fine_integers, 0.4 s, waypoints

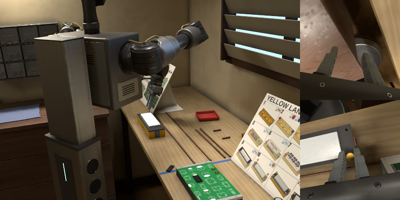R 416 28 858, -28 21 -94, 59 81 0, 16. L 369 304 880, 0 0 -100, 21 -98 0, 47. Base. Camera -785 -954 1415, 74 60 -32, 61 -79 -6
41630,2829,85778,-8716,-26617,-1580,1628,36916,30354,88044,-31233,-3269,-4,4690,0,0,0

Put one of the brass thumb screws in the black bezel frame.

41745,2713,85437,-8725,-26609,-1577,0,36914,30339,88051,-31227,-3269,-5,4690,13,0,5
